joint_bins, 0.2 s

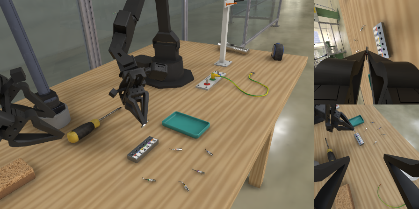R joints 45 -7 117 36 37 131, 309 -120 183, 17 67 -73, 95 -30 -6, 66. L joints 73 9 124 103 -38 24, 299 101 76, 71 -28 -65, -61 21 -76, 4. Camera 685 -253 408, -60 63 -49, 74 67 -5

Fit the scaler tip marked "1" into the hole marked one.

128 128 128 128 128 128 255 130 132 128 107 128 83 2
